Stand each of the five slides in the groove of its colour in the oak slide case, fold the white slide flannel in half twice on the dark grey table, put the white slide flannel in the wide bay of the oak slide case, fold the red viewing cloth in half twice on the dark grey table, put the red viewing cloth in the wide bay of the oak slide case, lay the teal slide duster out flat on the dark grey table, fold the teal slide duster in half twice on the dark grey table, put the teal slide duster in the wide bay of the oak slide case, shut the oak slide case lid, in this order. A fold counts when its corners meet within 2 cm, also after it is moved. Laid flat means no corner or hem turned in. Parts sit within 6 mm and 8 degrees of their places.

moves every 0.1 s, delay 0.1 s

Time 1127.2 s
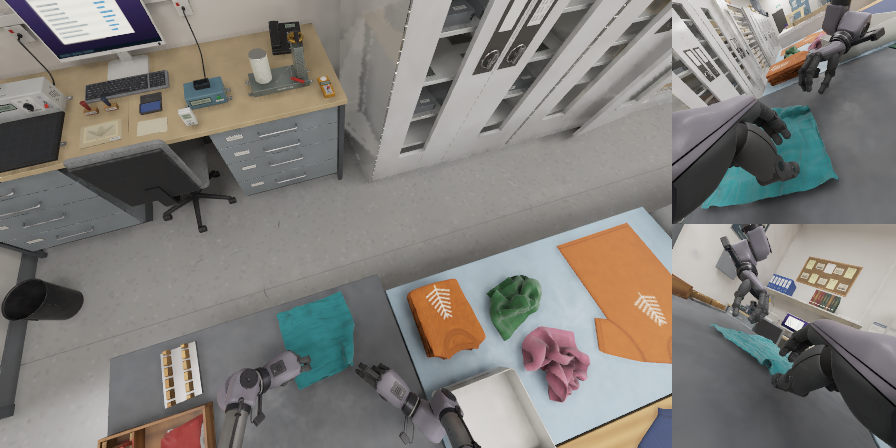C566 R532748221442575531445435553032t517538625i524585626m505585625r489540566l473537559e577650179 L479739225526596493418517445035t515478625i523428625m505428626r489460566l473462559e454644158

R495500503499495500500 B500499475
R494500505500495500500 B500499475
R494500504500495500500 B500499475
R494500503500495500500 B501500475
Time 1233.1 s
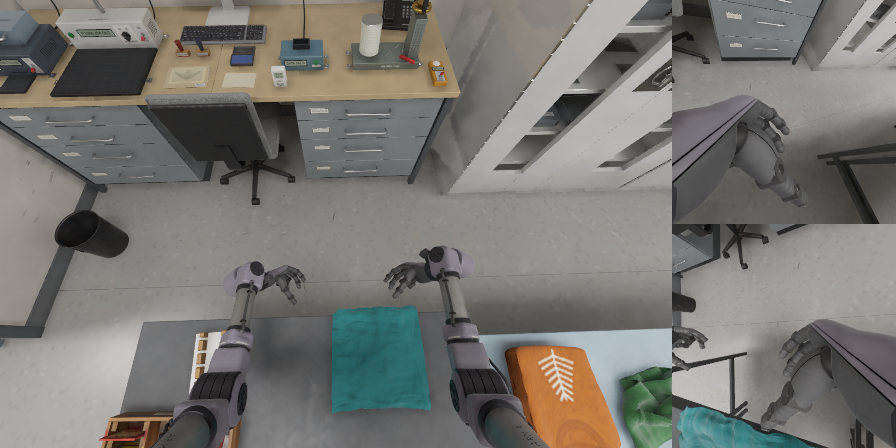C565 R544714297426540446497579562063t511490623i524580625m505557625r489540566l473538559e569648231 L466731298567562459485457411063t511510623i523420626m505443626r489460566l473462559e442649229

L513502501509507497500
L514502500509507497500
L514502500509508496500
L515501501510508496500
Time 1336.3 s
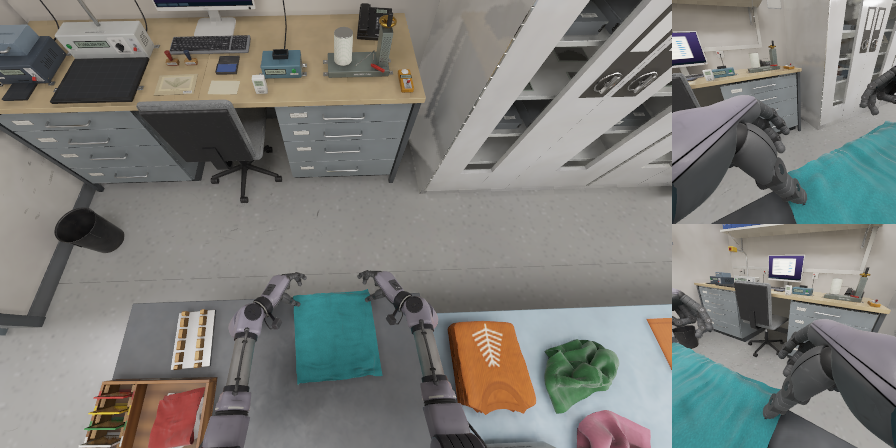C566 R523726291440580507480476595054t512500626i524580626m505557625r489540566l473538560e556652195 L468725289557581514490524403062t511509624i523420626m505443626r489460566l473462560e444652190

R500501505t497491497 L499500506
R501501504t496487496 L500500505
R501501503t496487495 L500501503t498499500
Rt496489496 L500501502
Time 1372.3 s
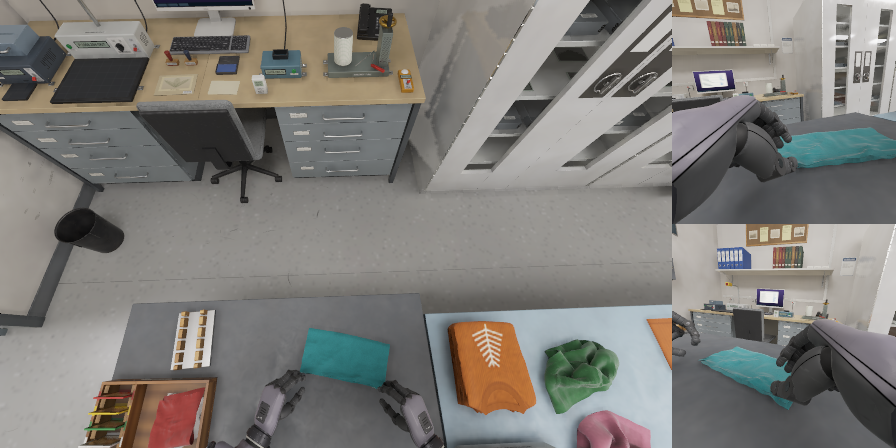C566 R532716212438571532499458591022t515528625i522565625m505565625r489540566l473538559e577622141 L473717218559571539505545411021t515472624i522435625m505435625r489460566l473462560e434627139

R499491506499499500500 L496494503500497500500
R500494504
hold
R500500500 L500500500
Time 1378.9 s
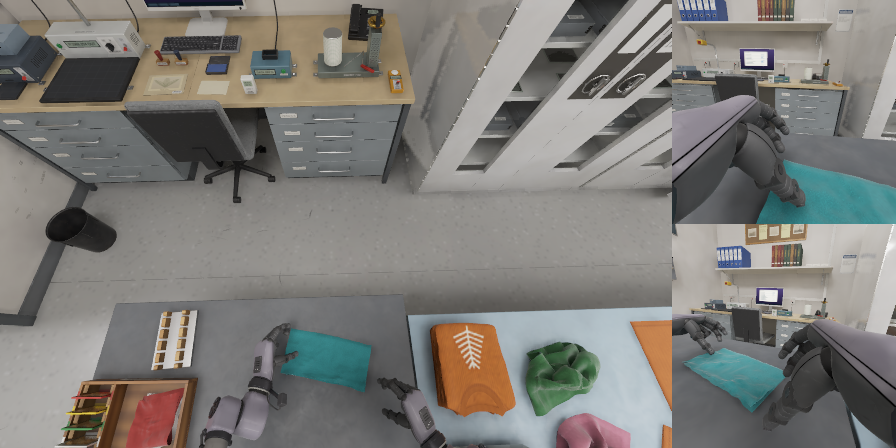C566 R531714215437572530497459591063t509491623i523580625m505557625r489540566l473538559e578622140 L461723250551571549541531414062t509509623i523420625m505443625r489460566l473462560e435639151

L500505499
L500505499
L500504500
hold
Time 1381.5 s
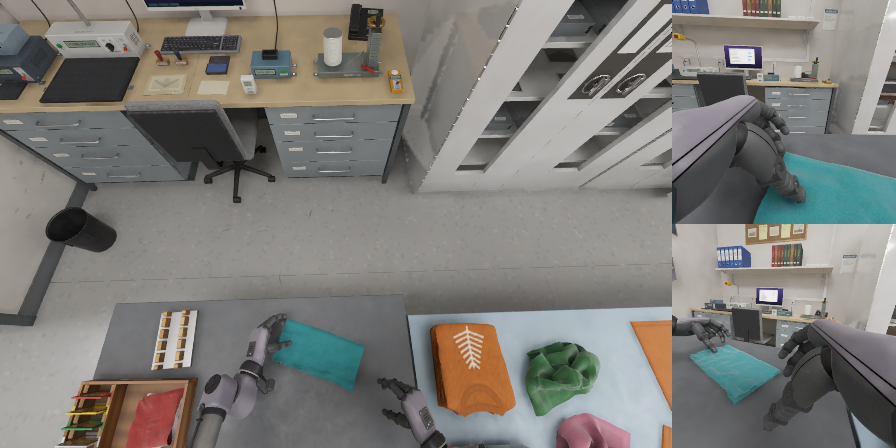C566 R531714214437572530497459591063t509491623i523580625m505557625r489540566l473538559e578622140 L456726258556571543530531410059t510506624i523420625m505443625r489460566l473462560e430643159

L500500511500505500500t499503499
L502500511500505500500t498505498
L503500510500505501500t499500500
L504500510501506501500t499497501
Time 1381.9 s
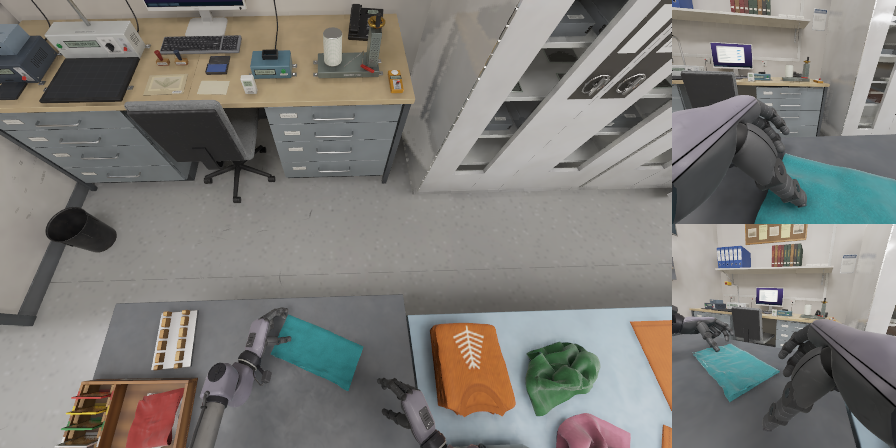C566 R531714215437572530497459591063t509491623i523580625m505557625r489540566l473538559e578622140 L457726262560570539524530408063t511510623i523420625m505443625r489460566l473462560e430645162

L505500510501506500500t499497501
L505500510500506500500t499497500
L506500510500506500500
L506500508500505500500t499500500
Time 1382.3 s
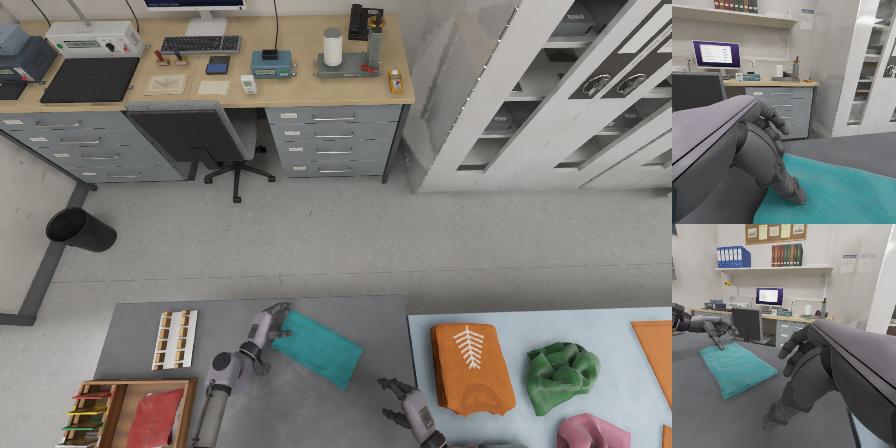C566 R531714215437572530497459591063t509491623i523580625m505557625r489540566l473538559e578622140 L459726266563571532514531406061t510507624i523420625m505443625r489460566l473462560e431647167

L505500507500504500500t499497501
L504500506500504500500t500498501
L504500505501503500500t499499500
L502500503t499502499
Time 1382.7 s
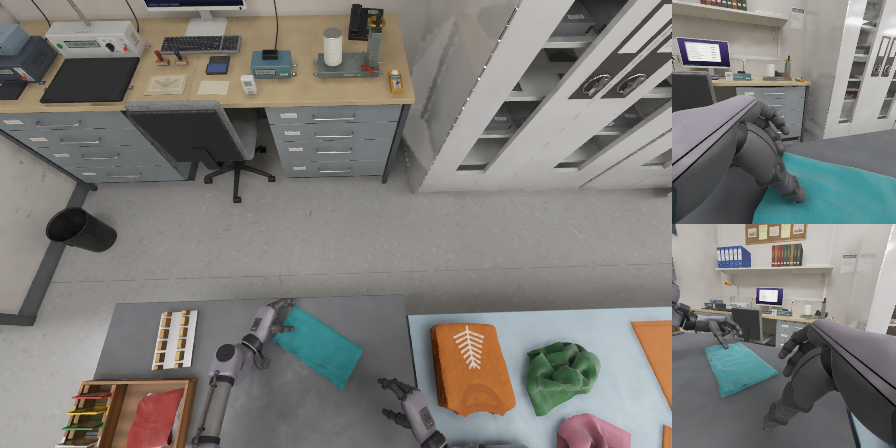C566 R531714214437572530497459591063t509491623i523580625m505557625r489540566l473538559e578622140 L461726269565571528509530405059t510506624i523420625m505443625r489460566l473462560e432649170

Lt499503499
Lt499503499
Lt499499500
Lt499497501
L502500501500502500500
L504500504500503500500
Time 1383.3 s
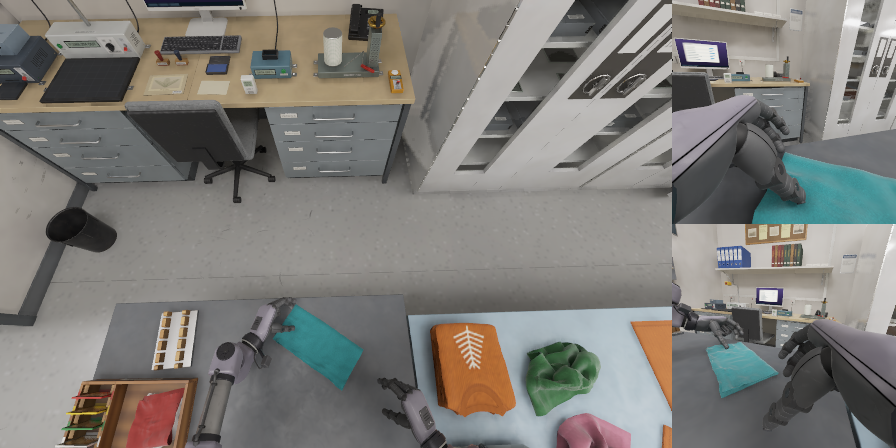C566 R531714214437572530497459591063t509491623i523580625m505557625r489540566l473538559e578622140 L461726270565571528508531405060t510507624i523420625m505443625r489460566l473462560e433649171

L505500506500503500500t499502499
L505500507500504500500t499505498
L506500508500505500500
L507500508501506500500
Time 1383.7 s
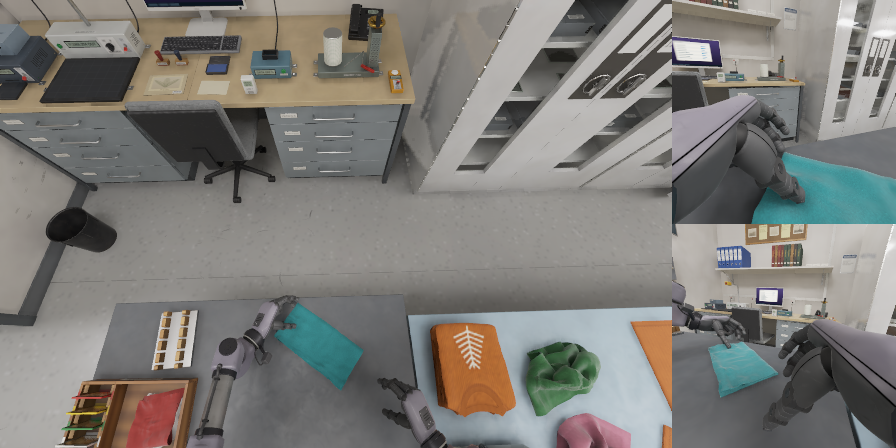C566 R531714214437572530497459591063t509491623i523580625m505557625r489540566l473538559e578622140 L463726271566571524503530405061t510508624i523420625m505443625r489460566l473462560e433650174

L508500508501506500500t499497501
L508501508500506500500t499497501
L509501508500506500500
L509500508501506500500t499497501
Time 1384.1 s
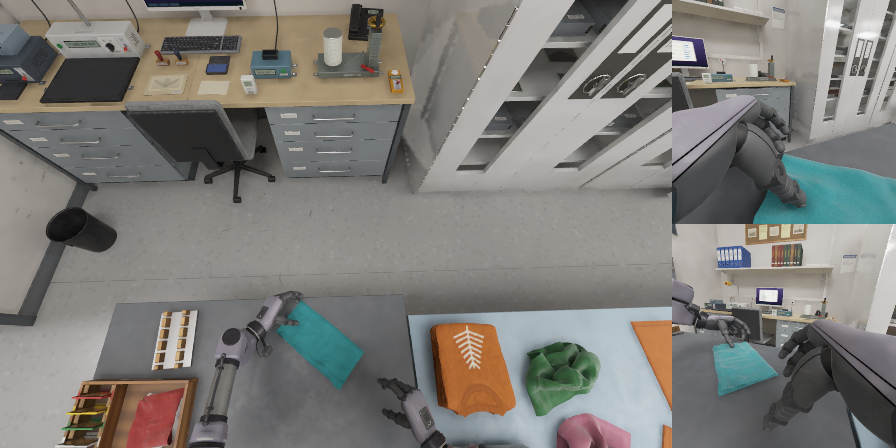C566 R531714214437572530497459591063t509491623i523580625m505557625r489540566l473538559e578622140 L466726275568571518494530405063t510510623i523420625m505443625r489460566l473462560e435652179

L509500507501506500500
L509500507500506500500
L509500508500506500500
L509500507501506500500t499500500
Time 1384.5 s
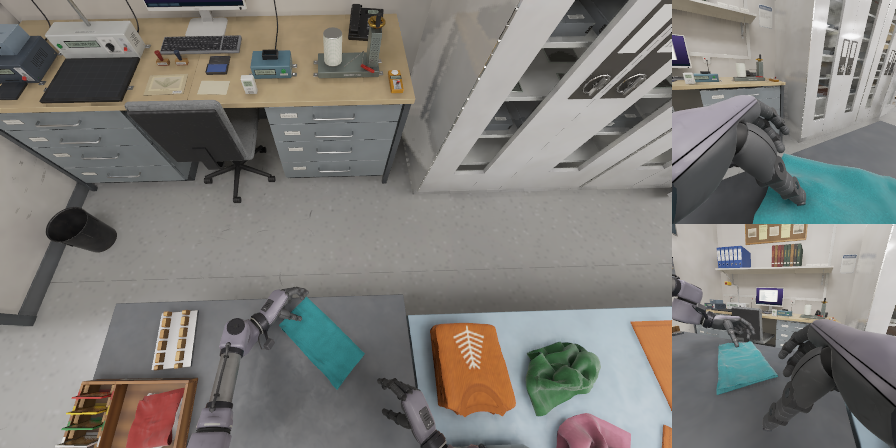C566 R531714214437572530497459591063t509491623i523580625m505557625r489540566l473538559e578622140 L470726277570571512485530406061t510508624i523420625m505443625r489460566l473462560e436653184

L509500507501506500500t499501499
L509500506500506500500t499503499
L509501506500506500500t499503499
L510501506500506500500t500499500
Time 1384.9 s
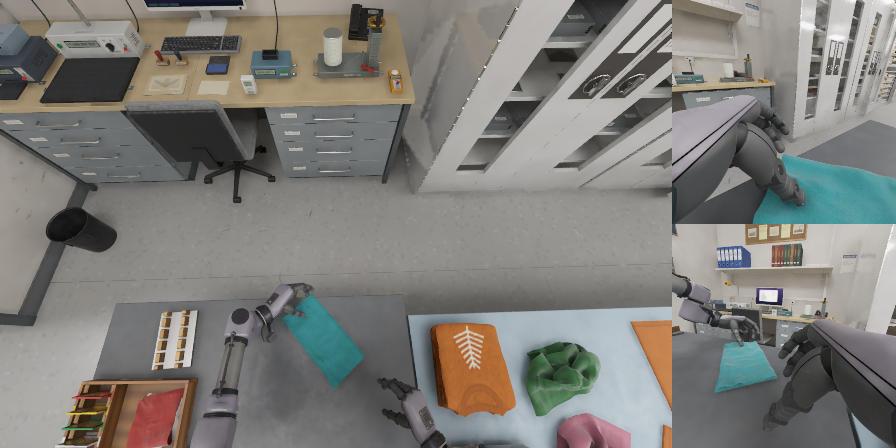C566 R531714215437572530497459591063t509491623i523580625m505557625r489540566l473538559e578622140 L474726280570571506477531408063t510509623i523420625m505443625r489460566l473462560e438654190

L510500506500506500500
L511500506501506500500
L510500505501506500500t499497501
L510500505500505500500
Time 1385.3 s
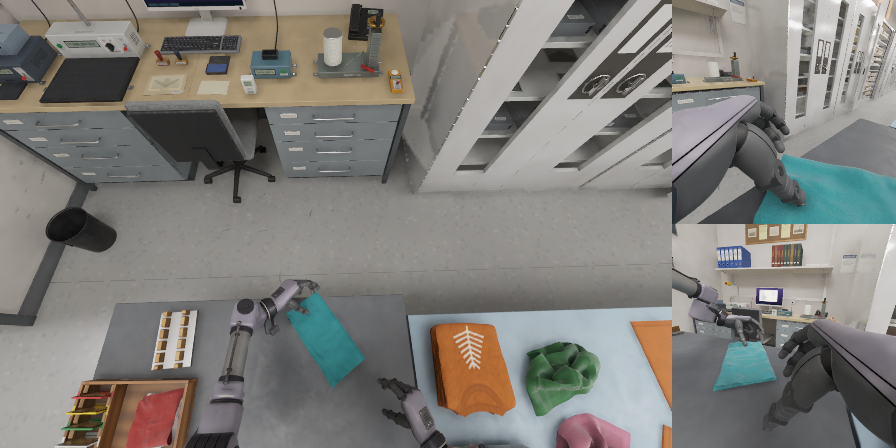C566 R531714215437572530497459591063t509491623i523580625m505557625r489540566l473538559e578622140 L478726283571571500469531410062t510509623i523420625m505443625r489460566l473462560e440655196

L510500505500505500500
L511500505500506500500t499499500
L510500505500506500500t499501499
L511500504500506499500
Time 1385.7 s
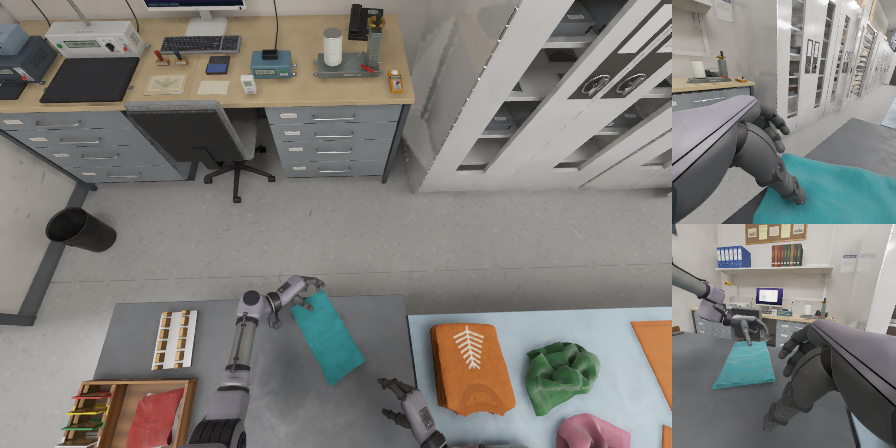C566 R531714215437572530497459591063t509491623i523580625m505557625r489540566l473538559e578622140 L482726284570571494461530413061t510507624i523420625m505443625r489460566l473462560e442655202

L511500503500506500500t499502499
L510500503501506500500t500498501
L511501503501506500500
L510501504500506500500
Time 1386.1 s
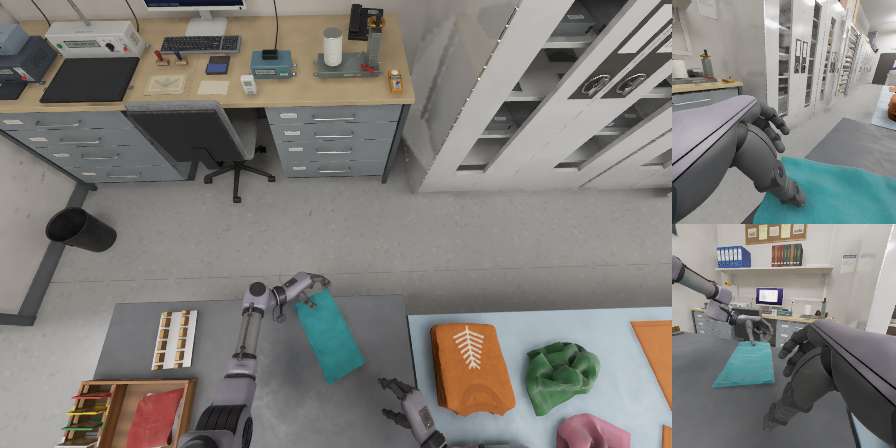C566 R531714214437572530497459591063t509491623i523580625m505557625r489540566l473538559e578622140 L487726286570571487453531417063t510509623i523420625m505443625r489460566l473462560e445655207

L510500503500506500500
L509500503500505500500
L507500501500504500500t499501499
L505500501t499502499
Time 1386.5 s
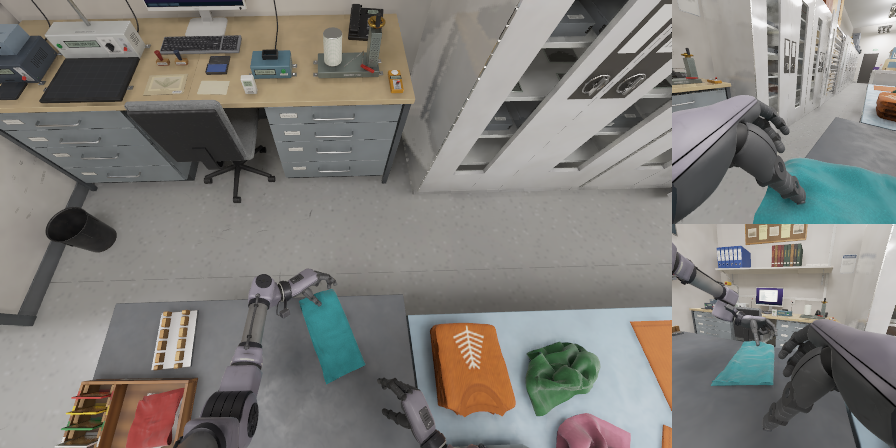C566 R531714215437572530497459591063t509491623i523580625m505557625r489540566l473538559e578622140 L491726287568571481446531421060t510507624i523420625m505443625r489460566l473462560e447654213

L503500500500501499500
L502500500t499500500
Lt500497501
Lt500497501
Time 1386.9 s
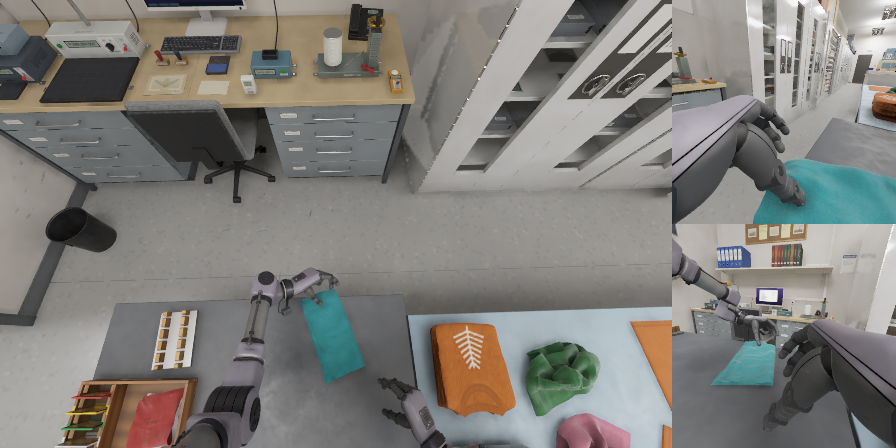C566 R531714215437572530497459591063t509491623i523580625m505557625r489540566l473538559e578622140 L492726287568570480445531423062t510509623i523420625m505443625r489460566l473462560e448654215

hold
Lt499501499
Lt499502499
L501500500500501500500
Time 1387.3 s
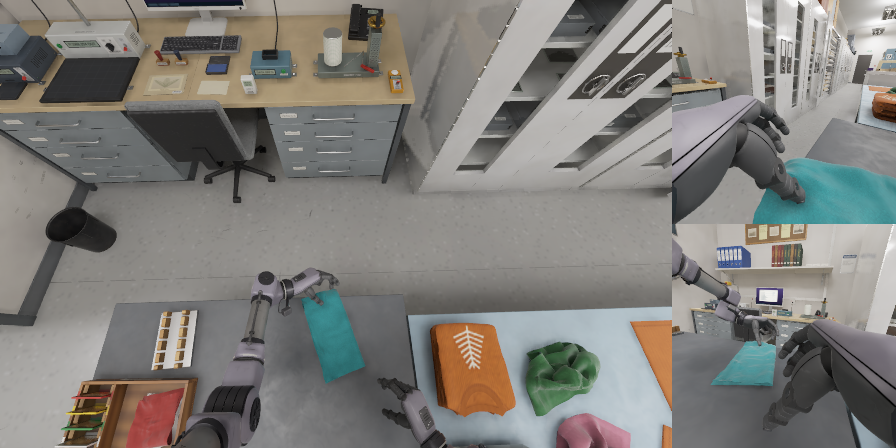C566 R531714215437572530497459591063t509491623i523580625m505557625r489540566l473538559e578622140 L493726287568570480445531422060t510507624i523420625m505443625r489460566l473462560e448654215

L503500500500502500500t499501500
L505500501500503500500t500499501
L506501501500503499500t500497501
L508501502500504499500t500498500
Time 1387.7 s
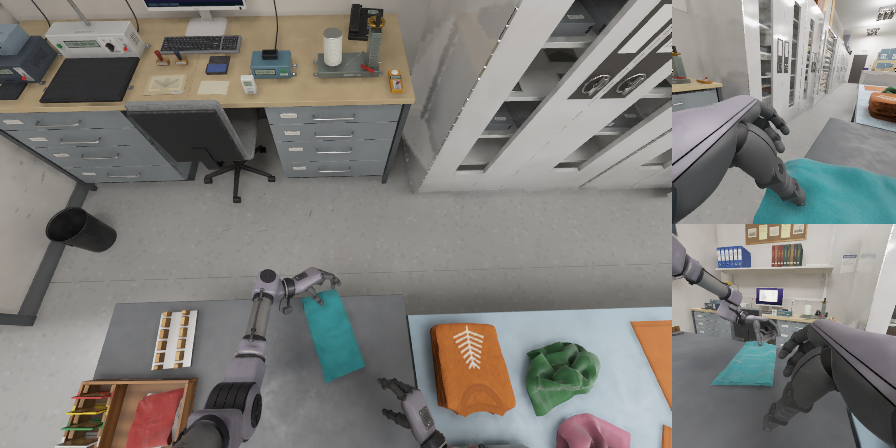C566 R531714214437572530497459591063t509491623i523580625m505557625r489540566l473538559e578622140 L494726287567570477442531424061t510508624i523420625m505443625r489460566l473462560e448653216

L509500502500505499500t499501499
L511500501500505499500t498503499
L511500501499506499500t499498501
L512501501499506498500t499497501
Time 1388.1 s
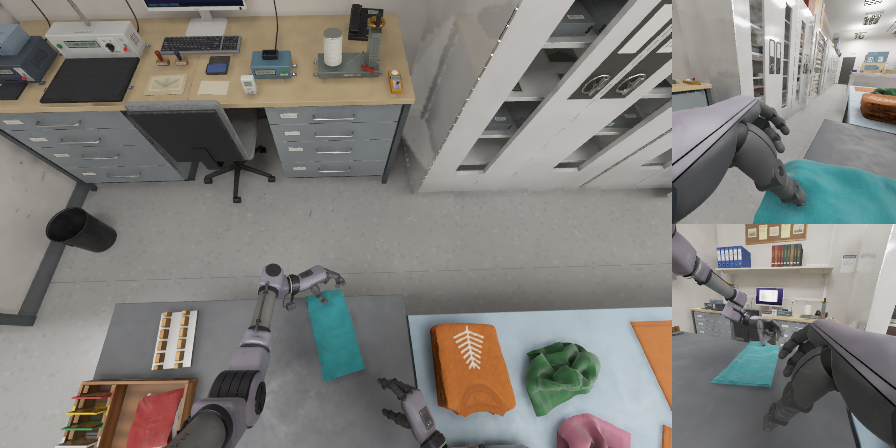C566 R531714215437572530497459591063t509491623i523580625m505557625r489540566l473538559e578622140 L498726288567569472438531428063t510509623i523420625m505443625r489460566l473462560e450652222

L512500501500506498500t499497500
L511500500500506499500t499499500
L511501499500506499500t500498500
L511500500499505499500t500497501
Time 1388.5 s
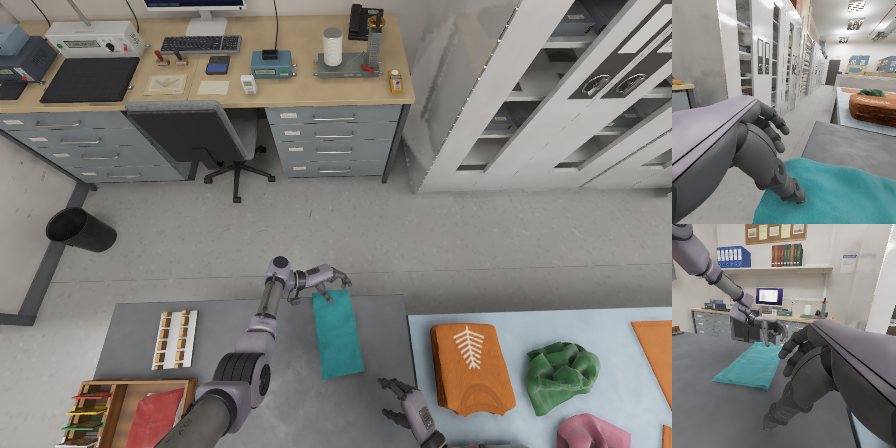C566 R531714214437572530497459591063t509491623i523580625m505557625r489540566l473538559e578622140 L503726288565568465432532434060t510507624i523420625m505443625r489460566l473462560e452649230

L511500500499505499500t499497501
L510500500500505498500
L507500500500504499500t499505498
L505500500500503499500t498509497
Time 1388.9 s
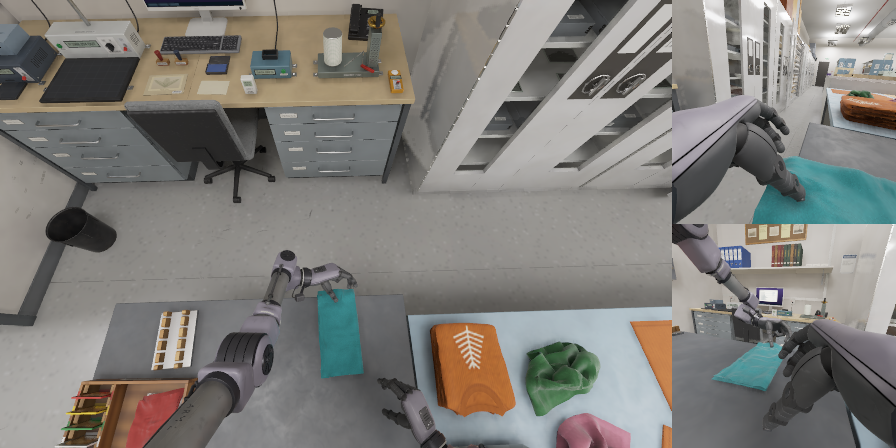C566 R531714215437572530497459591063t509491623i523580625m505557625r489540566l473538559e578622140 L507726288563566460428533439058t511505625i523420625m505443625r489460566l473462560e453645239

L505500499500503499500
Lt498502499e501494510
Lt499498500e501502497
Lt499497501e500502497
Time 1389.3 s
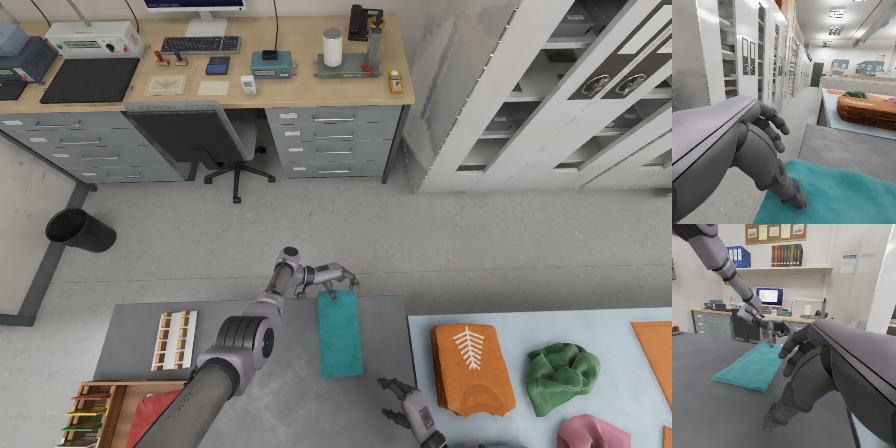C566 R531714215437572530497459591063t509491623i523580625m505557625r489540566l473538559e578622140 L508726288562566458426533441064t510511623i523420625m505443625r489460566l473462560e454641247

L500500498500500500500t499497501e500499499
Lt499497501e500500499
hold
Lt499501500
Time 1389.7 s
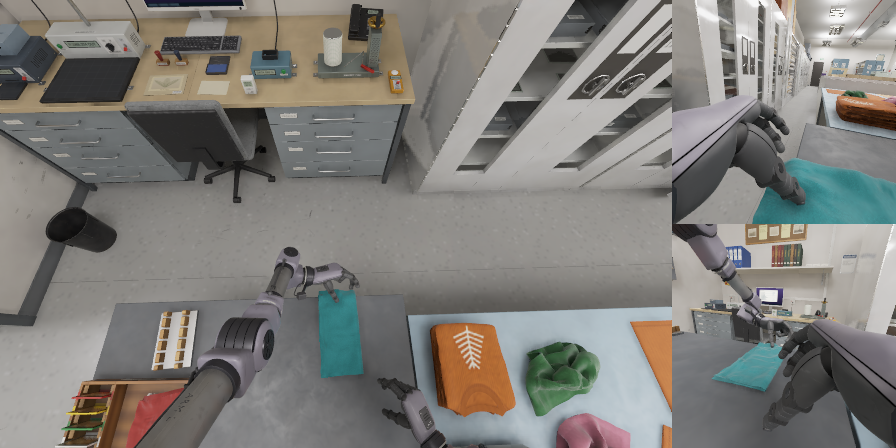C566 R531714214437572530497459591063t509491623i523580625m505557625r489540566l473538559e578622140 L508726287562566457426532441061t510507624i523420625m505443625r489460566l473462560e454641246

Lt499503499
hold
L500500500
R499499506499500500500 L500499500t499502499
R498497516498499500500 L501496500t499503499
R497496524497499501500 L501494499t499501499
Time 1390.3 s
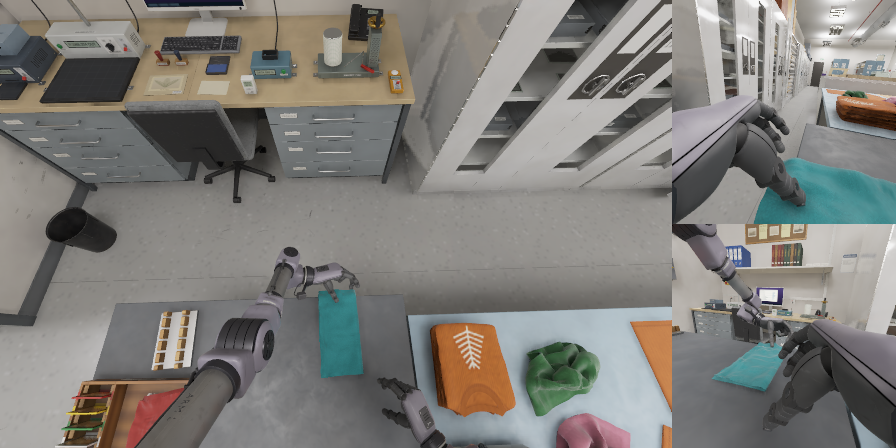C566 R531714215437572529497460592063t509491623i523580625m505557625r489540566l473538559e578622140 L508726287562566458426532441063t509509623i523420625m505443625r489460566l473462560e454642245

R496496526496499501500 L501494499t500499500
R496497527496499500500 L499495500500499500500
R496497527497499500500 L498496501499498500500
R495498526497499501500 L498498501499497501500
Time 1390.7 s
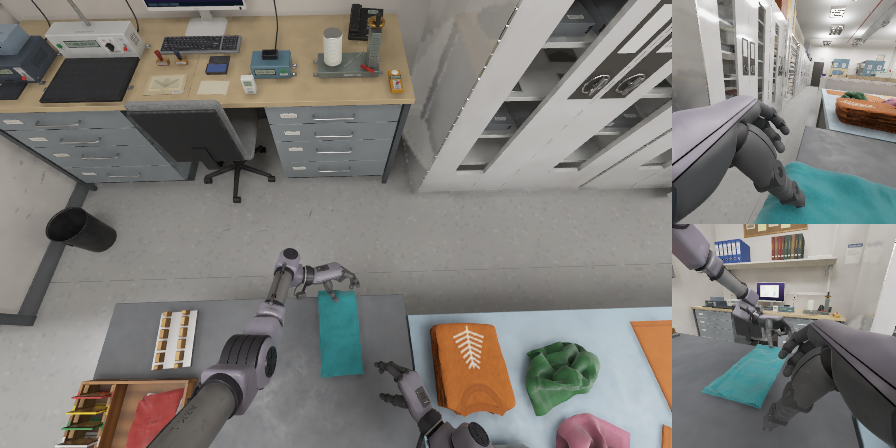C566 R530713224436572525496464593063t509491623i523580625m505557625r489540566l473538559e575625142 L509724287562566458426532441063t509510623i523420625m505443625r489460566l473462560e455646238

R495499527496499500500 L497499501499495502500
R495500527496499500500 L495500502498493502500
R495500528496499500500 L494500503497492502500
R495501529496499500500 L493500504497492502500
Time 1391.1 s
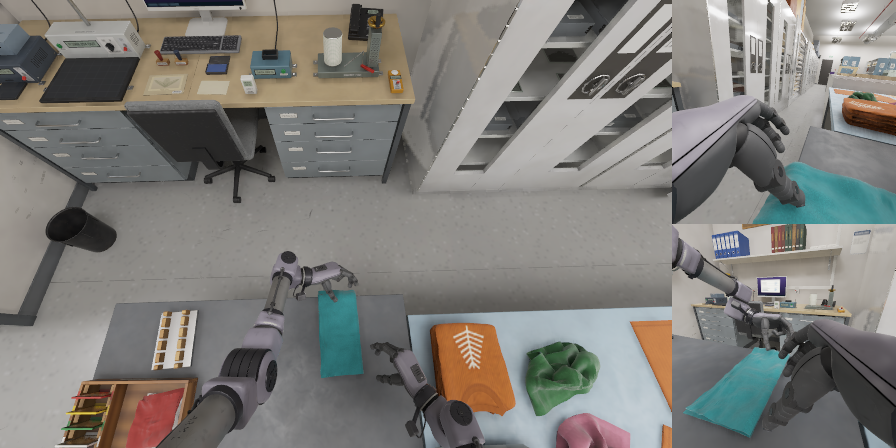C566 R527712237435573519494470595063t509491623i523580625m505557625r489540566l473538559e568631146 L507723288564566461430529435063t509509623i523420625m505443625r489460566l473462560e455649231

R494502530495499500500 L493500503497491503500
R492504532494499500500 L492501503496490503500
R491505534494499500500 L491501503495490503500
R491506536494499500500 L490502505495489504500
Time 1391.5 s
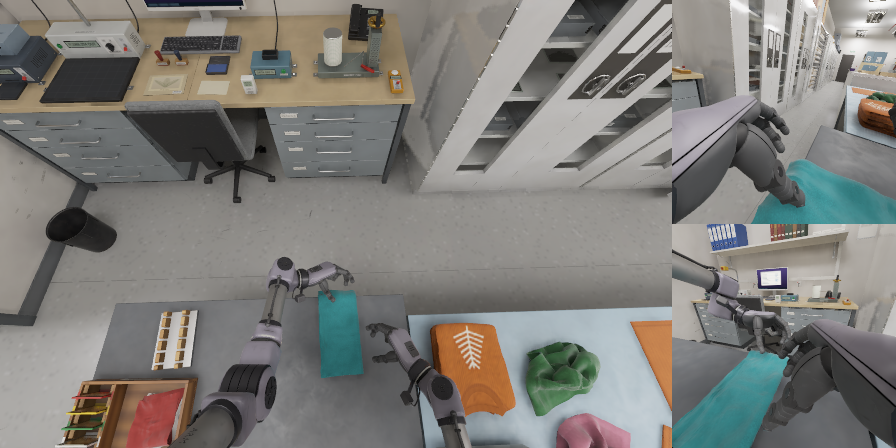C566 R525713250434574513493477597063t509491623i523580625m505557625r489540566l473538559e559639154 L504723289566567466438523425063t509509623i523420625m505443625r489460566l473462560e455651224

R491506537494499500500 L490502504495489504500
R491507536493499500500 L492503503494489504500
R490508536493499500500 L491503503493489504500
R490508535492499500500 L491503504492489504500
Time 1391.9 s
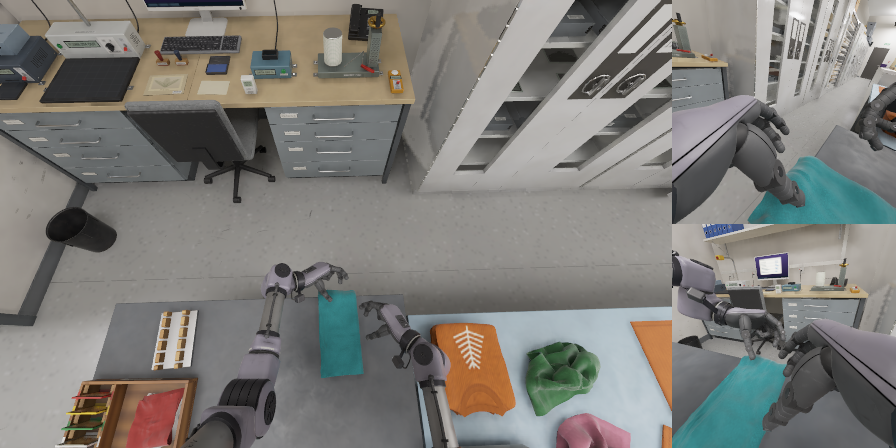C566 R520716265433574504491486599063t509491623i523580625m505557625r489540566l473538559e552647168 L500724291567568471450513414063t509509623i523420625m505443625r489460566l473462560e455653217

R490508533492499500500 L492504503491488504500
R491509530491500500500 L493504503491489503500
R493509527490500500500 L494505502491490503500
R493509523490500500500 L494506502489490503500
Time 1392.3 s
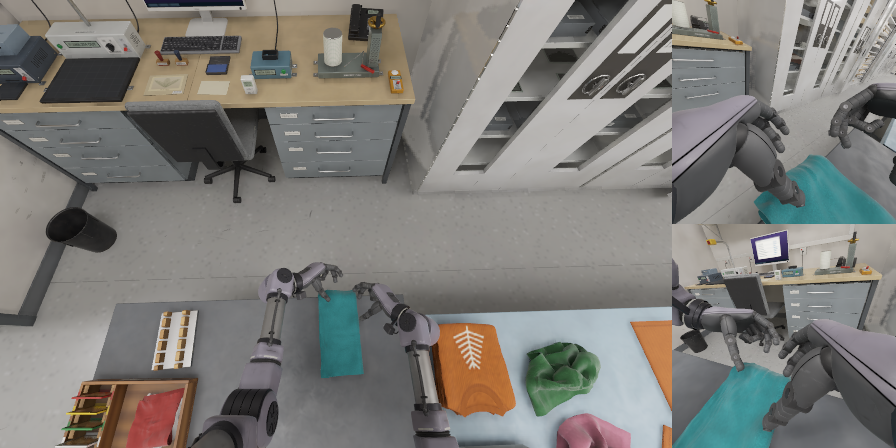C566 R516720279432573494490498599063t509491623i523580625m505557625r489540566l473538559e547652184 L496726293568568474465499406063t509509623i523420625m505443625r489460566l473462560e457653213

R494509518490500500500 L495506502489491502500
R495510514488501500500 L495506501488491502500
R497511511487501500500 L495506501487492502500
R498511509487501500500 L496507500487493501500
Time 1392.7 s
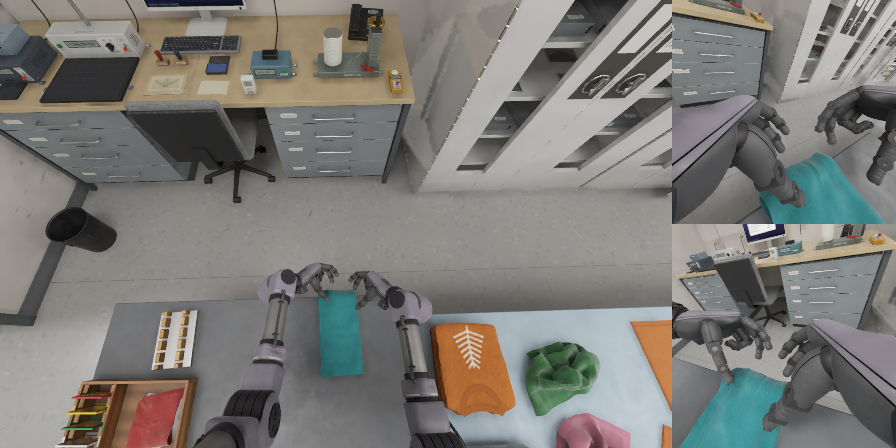C566 R513724287432571483490515598063t509491623i523580625m505557625r489540566l473538559e545654198 L494728293570566472479482404063t509509623i523420625m505443625r489460566l473462560e458653213

R498511507487501500500 L496508499487493501500
R498511507486502501500 L496508499486493501500
R498511506486502501500 L497507500487494500500
R499511505486502500500 L497507500487495499500
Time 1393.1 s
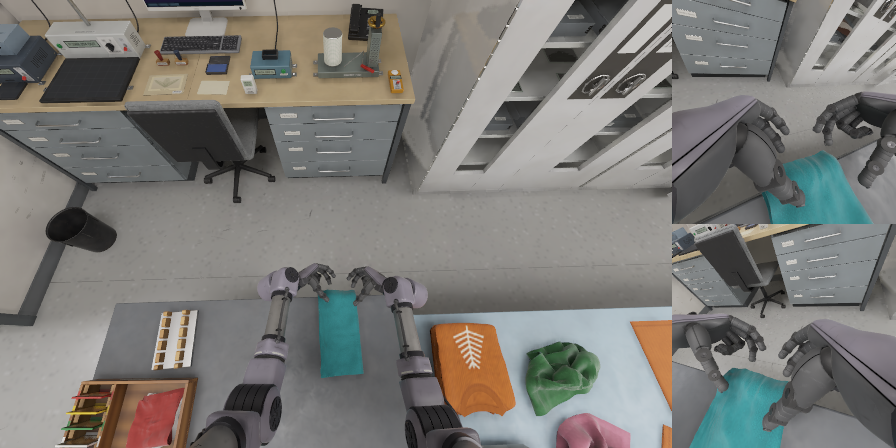C566 R512728290430565470492534594063t509491623i523580625m505557625r489540566l473538559e545654208 L492731293572561467489463408063t509509623i523420625m505443625r489460566l473462560e458652216

R499511504486502500500 L496507498487496499500
R499511503486502500500 L496507498487496500500
R499510503487501500500 L498506498488496500500
R499510501488501500500 L499506498489496499500
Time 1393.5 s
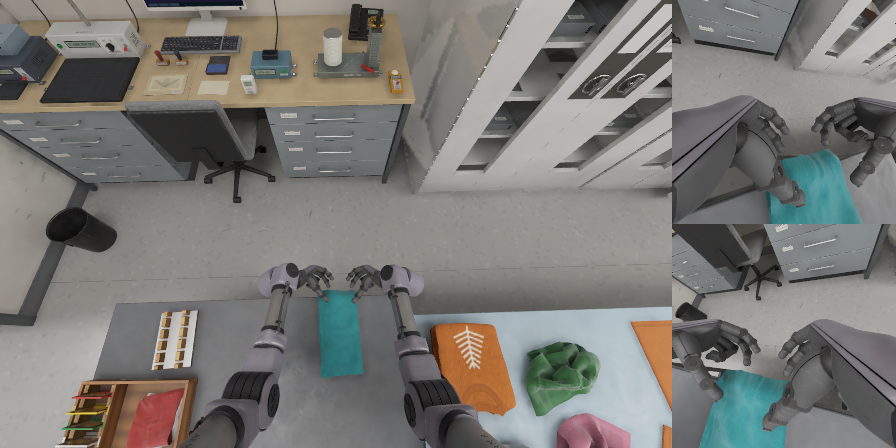C566 R511733291429557459494553584063t509491623i523580625m505557625r489540566l473538559e545653219 L491734292575553461495445417063t509509623i523420625m505443625r489460566l473462560e457651222

R499509500489502500500 L498506498489496499500
R499508500489502500500 L498505498490497499500
R500507500490502500500 L499504498491498499500
R500505499491501500500 L499504498492498499500
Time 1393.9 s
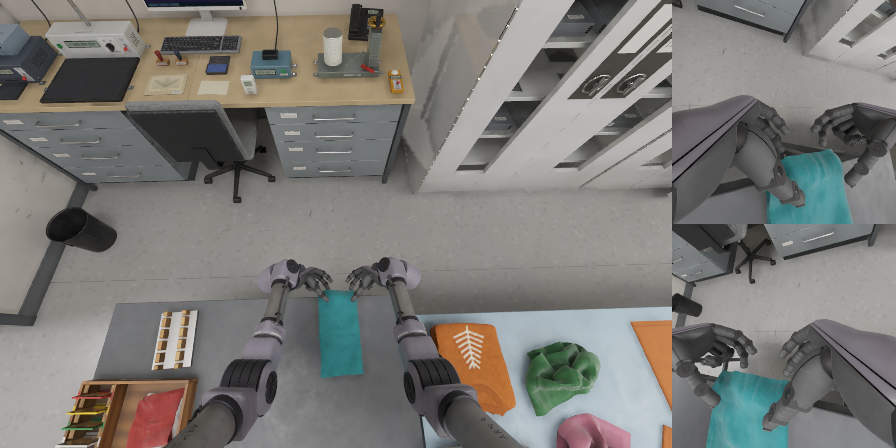C566 R511736291427549451496567574063t509491623i523580625m505557625r489540566l473538559e545651229 L490736291579545457499432426063t509509623i523420625m505443625r489460566l473462560e455650228

R500505497492501500500 L499504497493498500500
R499504498494501500500 L499504496494498500500
R500503497495501500500 L500504497495498500500
R500503497495501500500 L500503497496499500500
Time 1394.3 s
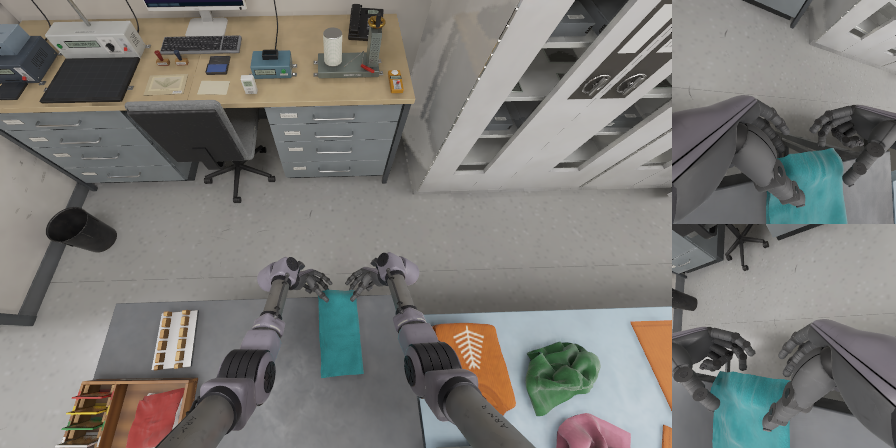C566 R511738290426542447497576565063t509491623i523580625m505557625r489540566l473538559e546649235 L490738290580539455500425434063t509509623i523420625m505443625r489460566l473462560e454648232

R500503497496501500500 L500503496497499499500
R500502497496501500500 L500503496497499499500
R499502496496500500500 L500503495497499500500
R500503495497500500500 L500503495497499500500
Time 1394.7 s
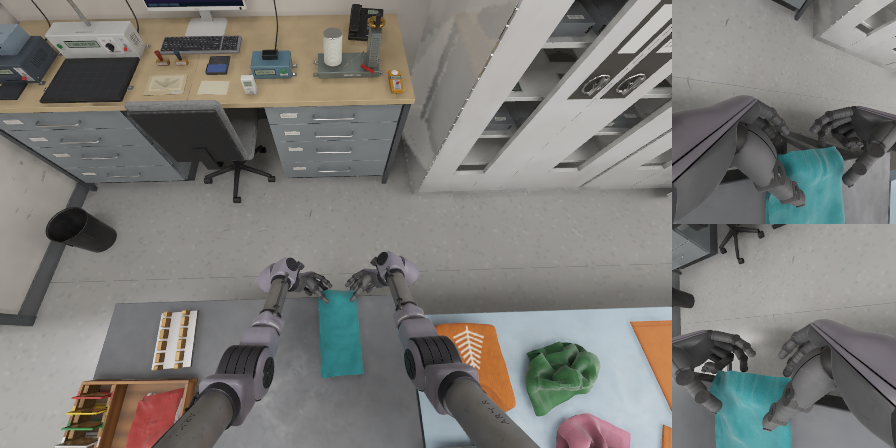C566 R511739289425539446498580560063t509491623i523580625m505557625r489540566l473538559e546648238 L490739288582536455501421439063t509509623i523420625m505443625r489460566l473462560e454648234

R500502494497501500500 L501503494496499500500
R500502495497501500500 L500503496
R500500498498500500500
L500501497499500500500
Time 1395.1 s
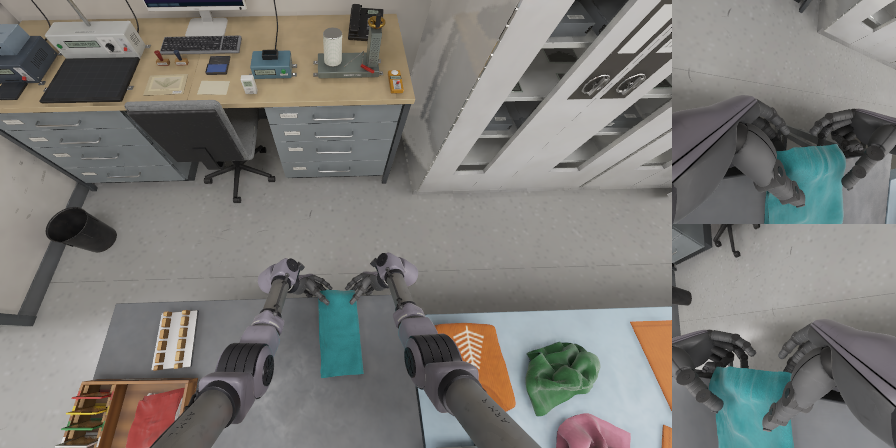C566 R511740287425536445498583556063t509491623i523580625m505557625r489540566l473538559e546647239 L490740287582534454501419442063t509509623i523420625m505443625r489460566l473462560e454647235

hold
hold
R500498498501500500500 L501499496501499500500
R500495496503500500500 L501496495502499500500
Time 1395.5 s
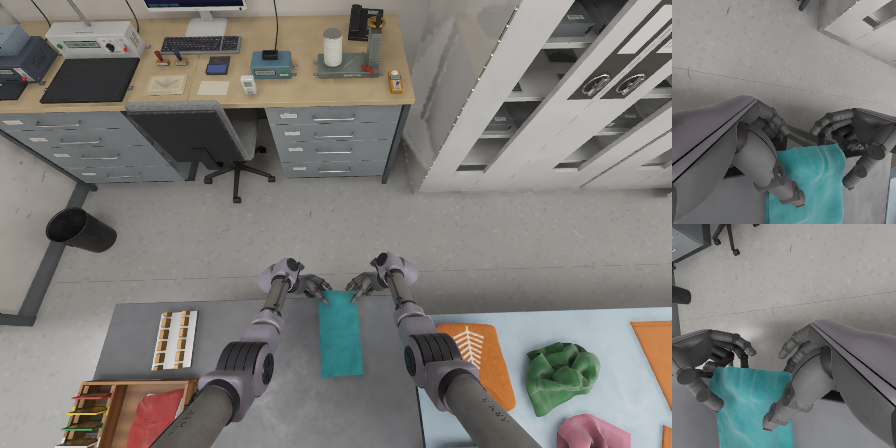C566 R511740287425536444498583556063t509491623i523580625m505557625r489540566l473538559e546647239 L490740287582534453501418442063t509509623i523420625m505443625r489460566l473462560e453647235

R499494495504500500500 L501495494503499500500
R499493496504500500500 L501494494503499500500
R499492496504500500500 L501493494503498500500
R500492497504500500500 L501493494503498500500
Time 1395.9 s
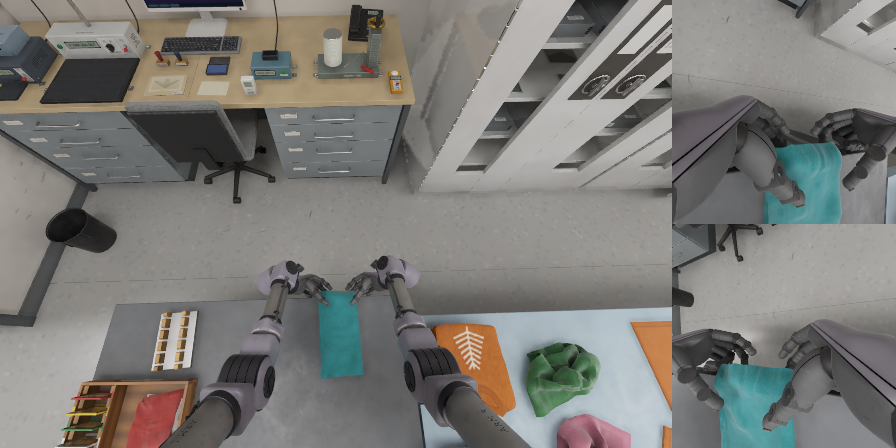C566 R511737286425539446498580560063t509491623i523580625m505557625r489540566l473538559e545650231 L490737286582536455501421439063t509509623i523420625m505443625r489460566l473462560e454650228

R499492497503500501500 L501493494503498500500
R499492497503501501500 L501493494503498500500
R500493498504501500500 L501494494502498500500
R500494498503500500500 L501496495502498500500
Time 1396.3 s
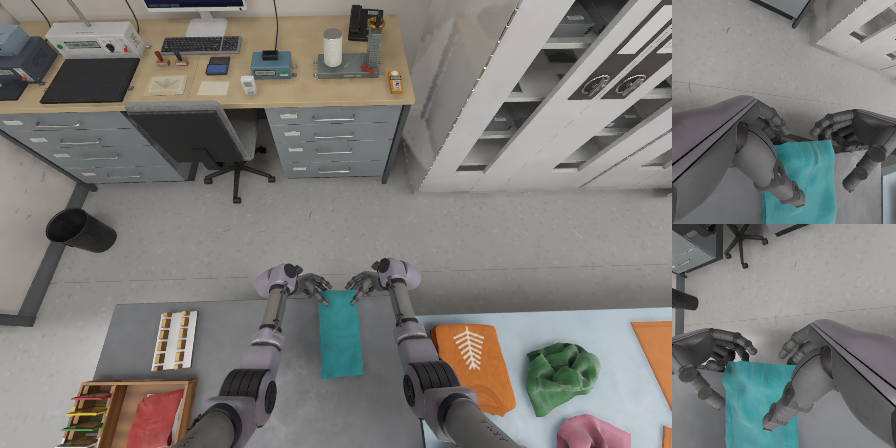C566 R510734286425541448498576565063t509491623i523580625m505557625r489540566l473538559e545652225 L490734286582538458501425434063t509509623i523420625m505443625r489460566l473462560e455652222

R500495500503500500500 L501497495
R500497500 L501498496501499499500
R500498499501500500500 L501499497501499499500
hold
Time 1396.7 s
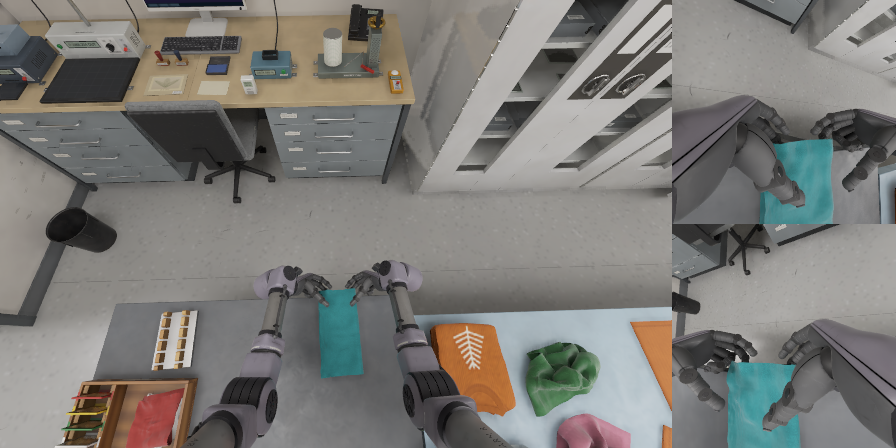C566 R510732286425544450498573568063t509491623i523580625m505557625r489540566l473538559e545653222 L490732286582539459501427432063t509509623i523420625m505443625r489460566l473462560e456652219

hold
hold
Lt501492501i499505500
Lt502485502
Lt503482503i500505500
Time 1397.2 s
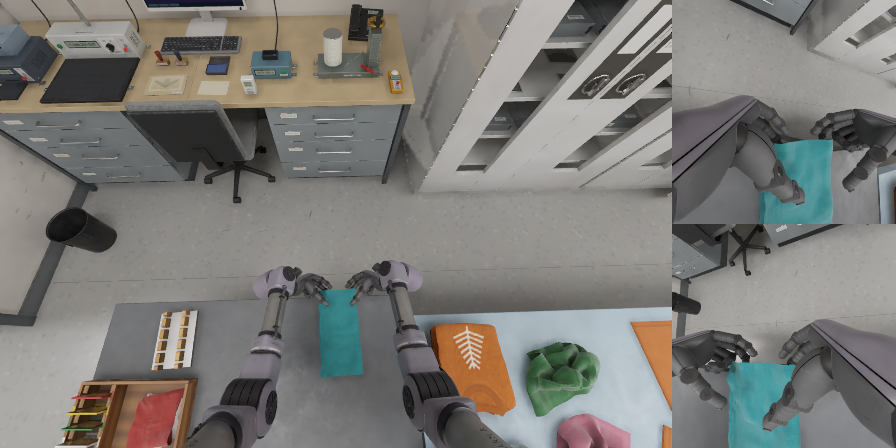C566 R510731286425544450498573568063t509491623i523580625m505557625r489540566l473538559e545653221 L490732286583539460502427432056t510504624i523423625m505443625r489460566l473462560e456652218

Lt503483502i500505500
Lt503483501
Lt503482500
Lt503482499
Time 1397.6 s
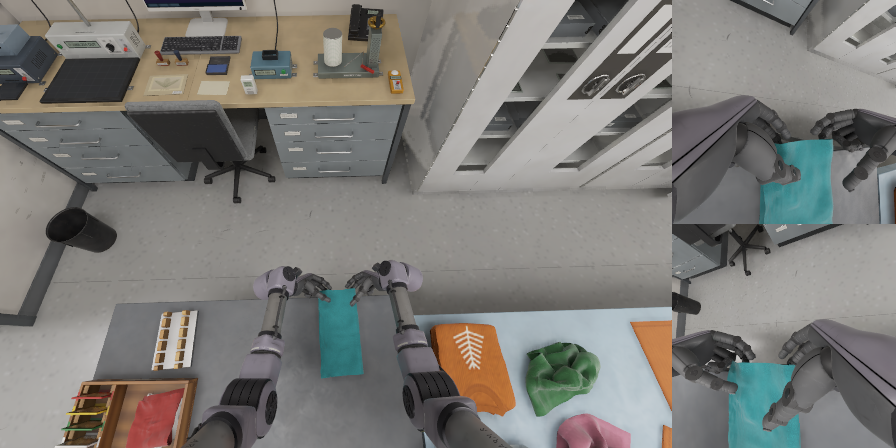C566 R510731286425544450498573568063t509491623i523580625m505557625r489540566l473538559e545653221 L490732286583539460502427432031t513482626i523429625m505443625r489460566l473462560e456652218

Lt502487498
hold
hold
Rt501505501i499494500 Lt500499500
Rt502517503
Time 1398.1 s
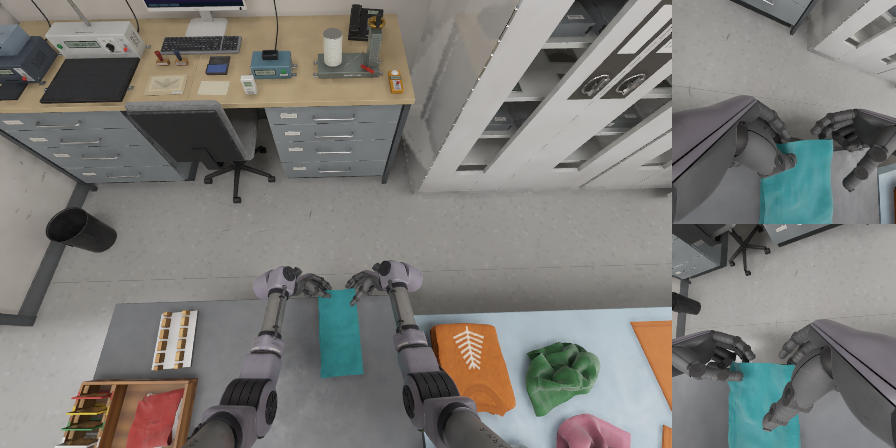C566 R510731286425544450498573568063t509491623i523580625m505557625r489540566l473538559e545653221 L490732286583539460502427432015t516467624i523429625m505443625r489460566l473462560e456652218

Rt503520503i499494500
Rt503519502i500496500
Rt503518501
Rt503517500
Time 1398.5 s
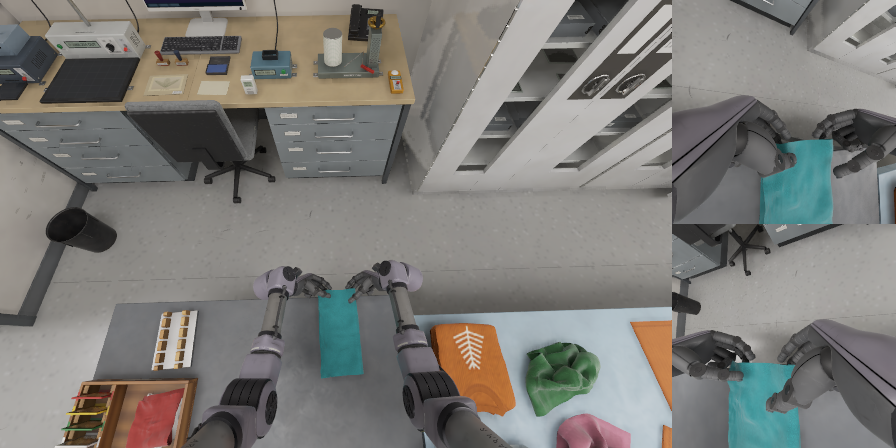C566 R510731286425544450498573568039t512511627i523573625m505557625r489540566l473538559e545653221 L490732286583539460502427432015t516466625i523429625m505443625r489460566l473462560e456652218

Rt502514499
Rt501509499
Rt501506498
Rt501505498
